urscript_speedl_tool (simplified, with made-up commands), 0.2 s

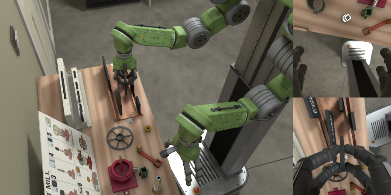R -69 972 817, -1 100 0, 100 1 8, 2, tips 18 -9 146, 18 10 147, -18 9 146, -18 -9 146. L 139 923 424, 0 100 0, -43 0 90, 126, tips 18 74 147, 18 -74 147, -18 -74 147, -18 74 147. Base. Camera 2009, 2 80 60, 100 -2 0

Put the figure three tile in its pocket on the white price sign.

right: speedl(in_tool([-0.040, -0.190, -0.062, -0.03, 0.01, -0.19]), a=5)
right: rq_move(255)
right: set_thumb([0.000, 0.000, 0.000])
right: set_index([0.000, 0.000, 0.000])
right: set_middle([0.000, 0.000, 0.000])
right: set_ring([0.000, 0.000, 0.000])
left: speedl(in_tool([0.000, 0.000, 0.000, 0.00, 0.00, 0.00]), a=5)
left: rq_move(0)
left: set_thumb([0.000, 0.000, 0.000])
left: set_index([0.000, 0.000, 0.000])
left: set_middle([0.000, 0.000, 0.000])
left: set_ring([0.000, 0.000, 0.000])
set_base([0.000, 0.000, 0.00])
